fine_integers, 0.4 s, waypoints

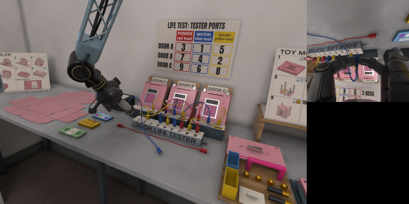R 461 516 103, 55 35 -75, -51 86 2, 5, tips 0 -16 158, 30 103 174, 0 12 160, -30 95 176. Base. Camera 375 -188 402, 27 90 -34, 96 -27 5
46054,51555,10317,-6412,23596,2727,473,0,-1634,15751,3034,10263,17363,0,1169,15985,-3034,9514,17631,0,0,0

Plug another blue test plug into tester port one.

53022,56016,9319,-7021,22439,3298,0,0,-59,14747,3034,10768,17016,0,-1245,14379,-3034,9567,17603,-6,14,0
